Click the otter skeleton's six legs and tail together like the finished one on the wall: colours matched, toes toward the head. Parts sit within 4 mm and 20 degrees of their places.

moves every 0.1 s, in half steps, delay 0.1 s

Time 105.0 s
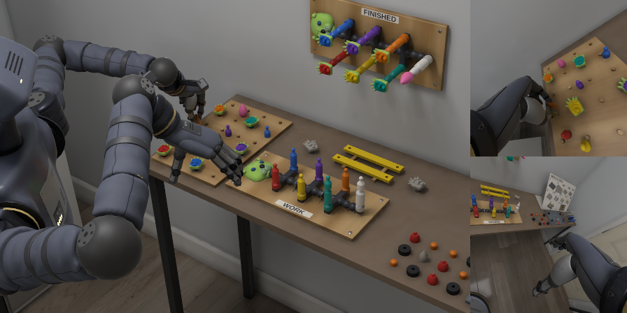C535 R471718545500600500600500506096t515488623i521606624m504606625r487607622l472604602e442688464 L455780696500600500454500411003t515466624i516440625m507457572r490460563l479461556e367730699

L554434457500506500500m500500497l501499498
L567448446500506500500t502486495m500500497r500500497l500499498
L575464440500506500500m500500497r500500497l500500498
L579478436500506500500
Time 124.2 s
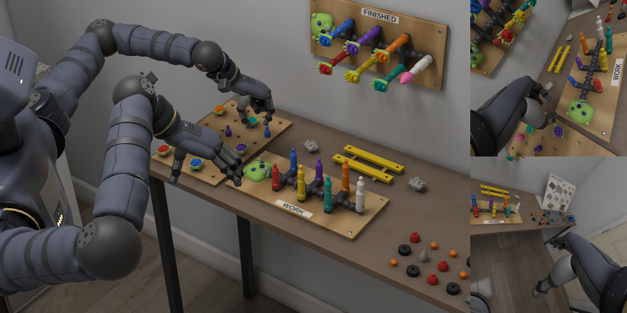C535 R471718545500600500600500506096t515488623i521606624m504606625r487607622l472604602e442688464 L494764660501600500403500477015t514475624i515432625m507456574r490460566l478461559e400720696

L460500566500464502500
L462500566500464502500
L462502566502466500500
L460504564502466500500
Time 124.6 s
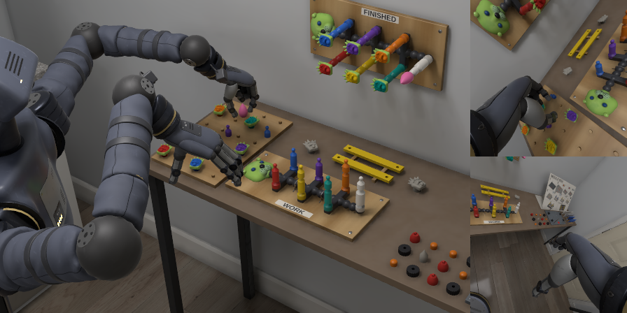C535 R471718545500600500600500506096t515488623i521606624m504606625r487607622l472604602e442688464 L485764675500600499412500452015t514475624i515432625m507456574r490460566l478461559e390723698

L461516562500466502500
L465532556500466502500
L474546543500466500500
L485552525500470500500
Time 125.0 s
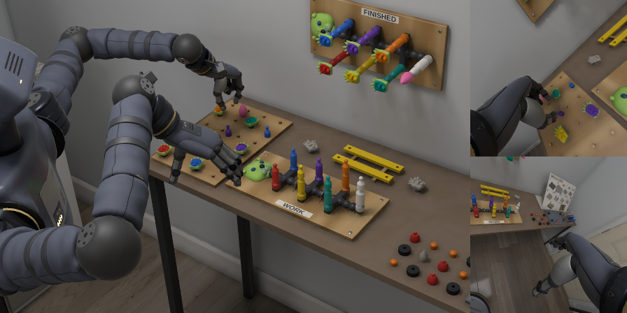C535 R471718545500600500600500506096t515488623i521606624m504606625r487607622l472604602e442688464 L476769689500600500430500428015t514475624i515432625m507456574r490460566l478461559e382726700

L493550512502476502500
L498540504502482502500
L500526500500490500500
hold
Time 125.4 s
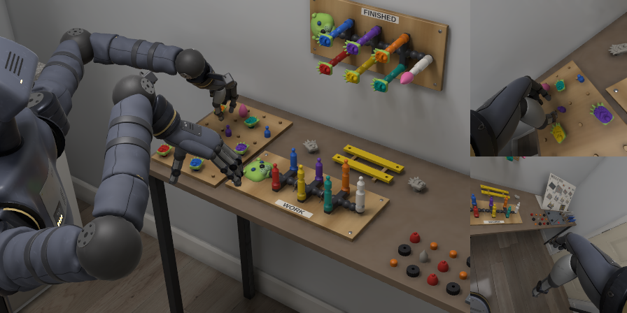C535 R471718545500600500600500506096t515488623i521606624m504606625r487607622l472604602e442688464 L475778692500600500442500418015t514475624i515432625m507456574r490460566l478461559e384726700

hold
hold
hold
L502522500
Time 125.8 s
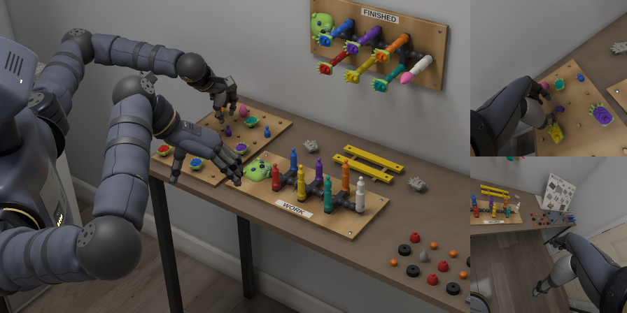C535 R471718545500600500600500506096t515488623i521606624m504606625r487607622l472604602e442688464 L475780692500600500443500417015t514475624i515432625m507456574r490460566l478461559e384727700

L500542500
L500548500500498500500
L500542500t501497500i500503500e508498500
L500528500
